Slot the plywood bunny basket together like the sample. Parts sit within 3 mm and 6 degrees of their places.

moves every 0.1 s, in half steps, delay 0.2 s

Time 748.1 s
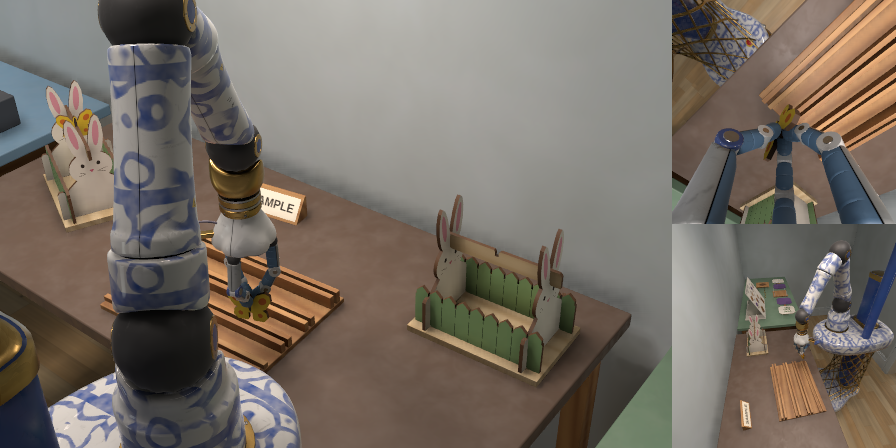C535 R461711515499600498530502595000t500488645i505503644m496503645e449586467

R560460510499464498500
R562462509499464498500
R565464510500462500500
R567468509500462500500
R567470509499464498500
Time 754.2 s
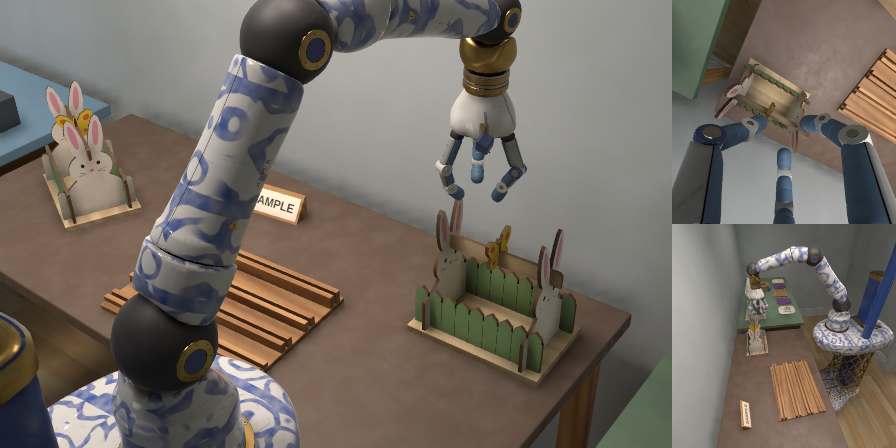C535 R541671516498600501420498561044t500470647i526515646m474515646e482592464

R496500497
hold
R500500500
hold
hold
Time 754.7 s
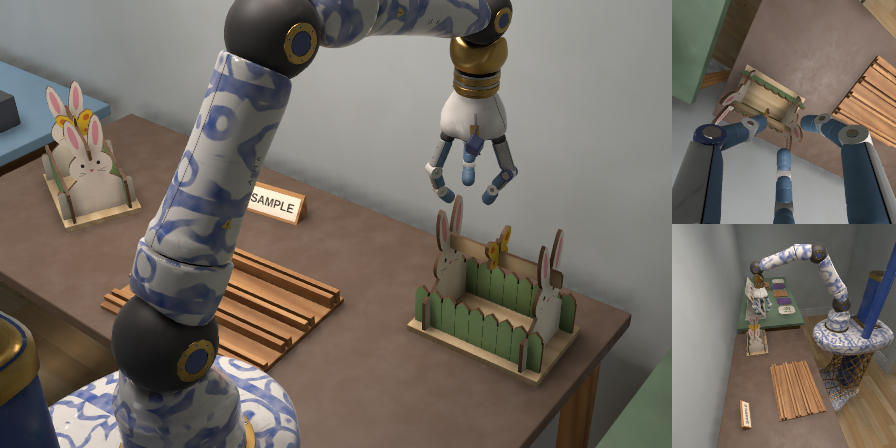C535 R539670515498600501420498560044t500470646i526515646m474515647e480590462

hold
hold
hold
hold
hold
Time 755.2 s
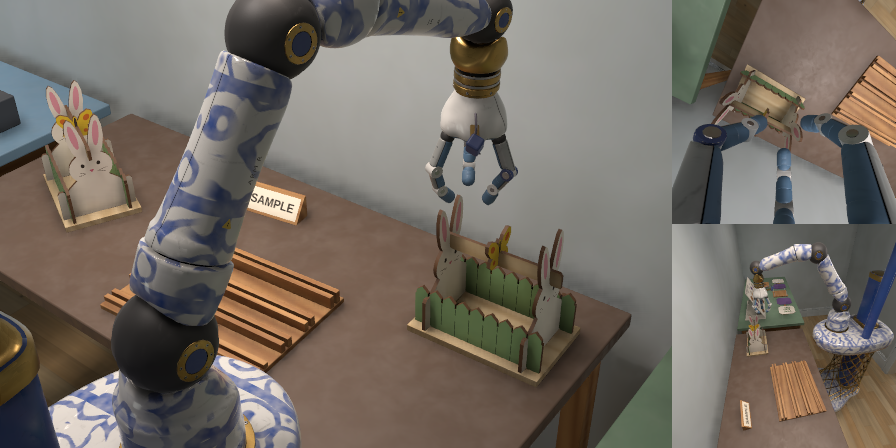C535 R539670515498600500420498560044t500470646i526515646m474515647e480590462

done
